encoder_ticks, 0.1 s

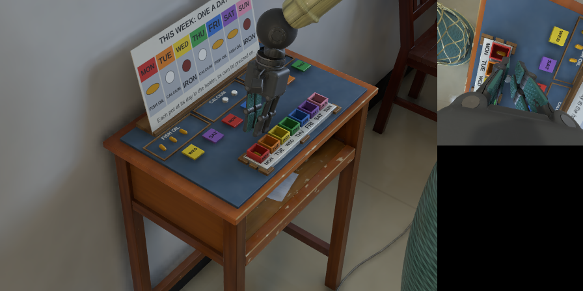R joints 149 15 32 116 -22 -39 -55, 620 1 875, -1 26 -97, 100 6 0, 14. Torso joints 424. Camera -178 977 1929, 51 -55 -66, -74 -68 -1
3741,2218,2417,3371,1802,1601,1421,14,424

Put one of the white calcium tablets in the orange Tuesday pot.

3751,2213,2420,3408,1804,1626,1435,10,424
